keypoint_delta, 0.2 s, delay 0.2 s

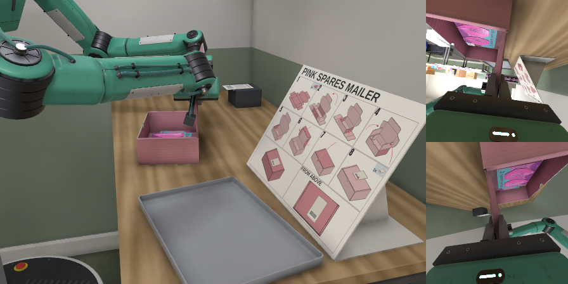R -47 270 1008, -4 53 85, -100 0 -5, 9. L -54 270 1181, 3 53 -85, 100 -1 4, 8. Base. Camera 436, 0 36 93, 100 0 0

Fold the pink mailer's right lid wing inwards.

R500500500495500500504500501 L507500504543500502459500498 B500500500
